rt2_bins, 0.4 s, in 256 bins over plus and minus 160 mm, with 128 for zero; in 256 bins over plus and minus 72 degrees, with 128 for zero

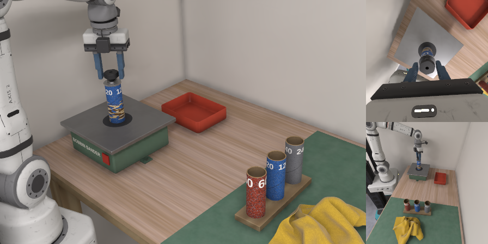R 443 -1 231, 0 0 -100, 36 -93 0, 46. Camera -553 -755 773, 76 42 -50, 45 -89 -6

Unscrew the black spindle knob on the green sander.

0 128 128 129 128 128 48 148
